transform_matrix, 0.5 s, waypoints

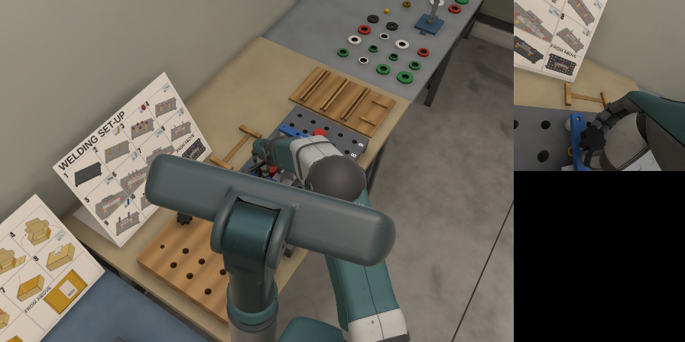R 488 515 946, -1 0 -100, 66 75 0, 33, tips 14 22 124, 24 69 125, 6 70 125. Base. Camera -213 67 2050, 50 33 -80, 55 -83 0
matrix: -0.749 0.663 -0.006 0.488 0.663 0.749 0.003 0.515 0.007 -0.002 -1.000 0.946; gripper: 0.033; thumb: 0.014 0.022 0.124; index: 0.024 0.069 0.125; middle: 0.006 0.070 0.125
base: 0.000 0.000 0.000

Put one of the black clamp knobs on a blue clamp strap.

matrix: -0.745 0.667 -0.007 0.488 0.667 0.745 -0.004 0.515 0.003 -0.008 -1.000 0.935; gripper: 0.018; thumb: 0.017 0.043 0.119; index: 0.022 0.059 0.123; middle: 0.006 0.061 0.123
